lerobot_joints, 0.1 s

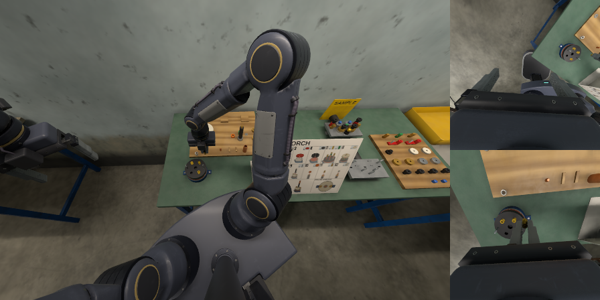R joints -13 29 -1 117 -30 42 66, 390 -144 154, 0 0 -100, -49 -87 0, 11. L joints -14 4 1 92 -19 89 16, 384 226 409, 0 0 -100, 0 -100 0, 110. Torso joints 587. Base. Head -32 59. Camera 30 -36 765, 44 -27 -86, -52 -85 0
{"right_j1.pos": -13.3, "right_j2.pos": 28.9, "right_j3.pos": -0.6, "right_j4.pos": 117.3, "right_j5.pos": -29.8, "right_j6.pos": 42.3, "right_j7.pos": 66.1, "right_grip.pos": 10, "left_j1.pos": -13.8, "left_j2.pos": 4.0, "left_j3.pos": 1.0, "left_j4.pos": 92.1, "left_j5.pos": -19.5, "left_j6.pos": 89.4, "left_j7.pos": 16.0, "left_grip.pos": 100, "t1.pos": 587.0, "forward.pos": 0.0, "left.pos": 0.0, "turn_left.pos": 0.0, "pan.pos": -31.6, "tilt.pos": 58.9}

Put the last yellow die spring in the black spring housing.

{"right_j1.pos": -22.0, "right_j2.pos": 34.3, "right_j3.pos": -0.2, "right_j4.pos": 117.8, "right_j5.pos": -29.8, "right_j6.pos": 39.5, "right_j7.pos": 76.6, "right_grip.pos": 0, "left_j1.pos": -13.8, "left_j2.pos": 4.0, "left_j3.pos": 1.0, "left_j4.pos": 92.1, "left_j5.pos": -19.4, "left_j6.pos": 89.3, "left_j7.pos": 16.0, "left_grip.pos": 100, "t1.pos": 587.0, "forward.pos": 0.1, "left.pos": -0.1, "turn_left.pos": 0.0, "pan.pos": -31.5, "tilt.pos": 58.9}
